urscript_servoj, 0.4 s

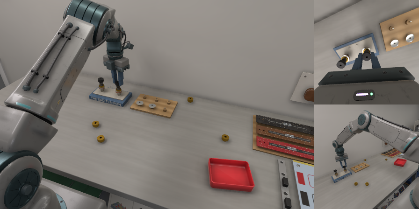R joints -1 59 22 62 -22 62 -142, 712 125 917, 0 -1 -100, -27 -96 1, 25. Torso joints 557. Base. Camera -73 -326 1435, 77 26 -58, 33 -94 3
servoj([-0.0094, 1.0313, 0.3798, 1.0859, -0.3832, 1.0888, -2.4719])
rq_move(198)
set_torso([0.557])
set_base([0.000, 0.000, 0.0000])

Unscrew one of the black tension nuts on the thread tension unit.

servoj([0.0273, 1.0555, 0.4654, 1.0735, -0.4567, 1.1168, -2.8380])
rq_move(212)
set_base([0.000, 0.000, 0.0003])
